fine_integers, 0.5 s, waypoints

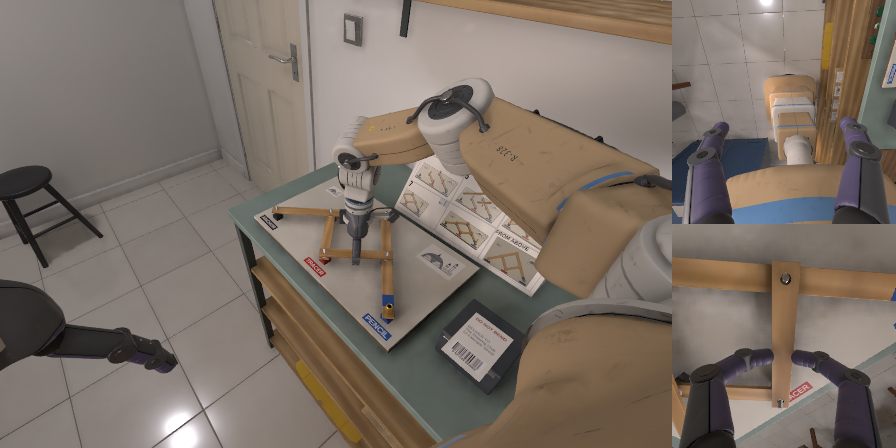R 461 -439 49, -1 0 -100, -72 70 0, 18, tips 0 -19 131, 0 15 131. L 284 48 350, -1 0 -100, 0 -100 0, 126, tips 0 75 146, 0 -74 147. Base. Head -40 42. Camera 82 -56 636, 57 -48 -67, -64 -77 0
46112,-43869,4850,12242,-28878,-42,1762,0,-1890,13062,0,1532,13135,28365,4807,35001,-31380,-33,139,12610,0,7455,14602,0,-7401,14657,0,0,0,-6995,7348

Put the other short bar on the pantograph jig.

46088,-43921,4815,12242,-28883,-39,2499,0,-2320,13068,0,2018,13135,28350,4806,35007,-31382,-34,150,12610,0,7456,14602,0,-7401,14657,0,-1,-1,-6982,7349
